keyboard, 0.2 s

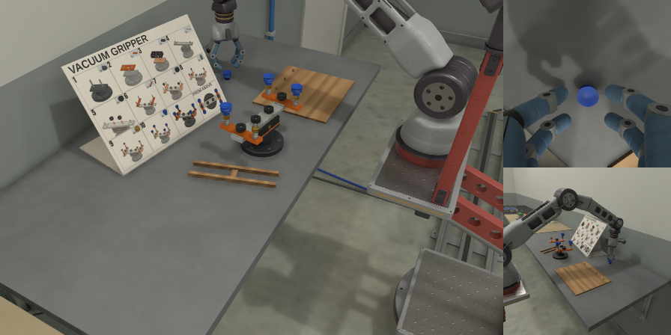R -86 689 1359, 0 100 0, 96 0 29, 40, tips 18 -28 146, 18 28 147, -18 28 147, -18 -28 147. Base. Camera 750, 0 65 76, 100 0 0

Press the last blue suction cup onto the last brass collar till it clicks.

> f15 x8 thumb 0 1 0 index 0 -2 0 middle 0 -2 0 ring 0 2 0
